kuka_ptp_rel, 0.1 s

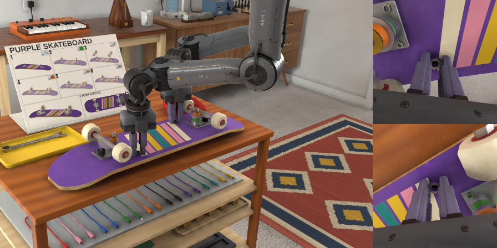R joints 5 8 -34 82 -48 -77 -50, 344 -54 795, 0 0 -100, -76 -65 0, 16. L joints -7 -8 -6 88 48 -78 88, 359 210 795, 0 0 -100, -77 -64 0, 16. Torso joints 663. Base. Camera -144 1296 1411, 29 -87 -40, -94 -33 4

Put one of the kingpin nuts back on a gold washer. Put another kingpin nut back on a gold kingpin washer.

R: GRIP(0.0)
L: GRIP(0.0)
